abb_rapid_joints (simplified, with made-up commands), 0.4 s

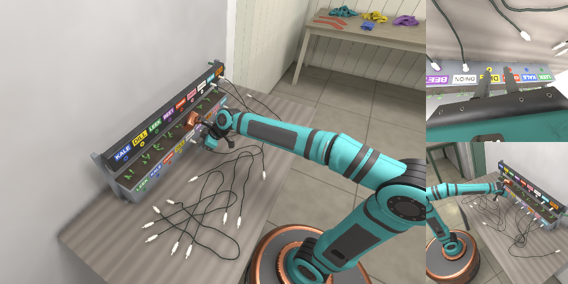R joints -5 -8 112 26 48 -49, 664 123 117, 44 37 -82, -66 75 -1, 28. Camera 128 497 833, 53 -45 -72, -66 -75 -2
MoveAbsJ [-5.0,-7.8,112.5,26.2,48.4,-49.2], v10, fine, tool0;
g_MoveTo 28.4;

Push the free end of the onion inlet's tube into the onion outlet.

MoveAbsJ [-13.0,-4.5,110.1,20.5,62.3,-62.5], v300, fine, tool0;
